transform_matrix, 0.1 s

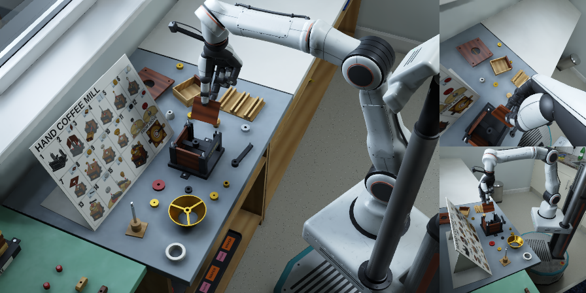R 585 209 175, -24 42 -88, 46 -75 -48, 2, tips 22 55 177, 34 79 178, 10 78 178, -14 61 80, -31 60 72. Base. Camera -440 980 1389, 52 -42 -74, -63 -78 -1
matrix: 0.856 0.457 -0.240 0.585 0.517 -0.746 0.419 0.209 0.013 -0.483 -0.875 0.175; gripper: 0.002; thumb: 0.022 0.055 0.177; index: 0.034 0.079 0.178; middle: 0.010 0.078 0.178; ring: -0.014 0.061 0.080; little: -0.031 0.060 0.072
base: 0.000 0.000 0.000

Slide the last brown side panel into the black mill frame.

matrix: 0.890 0.394 -0.229 0.580 0.456 -0.759 0.464 0.217 0.009 -0.518 -0.856 0.167; gripper: 0.000; thumb: 0.022 0.068 0.173; index: 0.033 0.074 0.176; middle: 0.008 0.071 0.175; ring: -0.015 0.061 0.080; little: -0.031 0.059 0.072
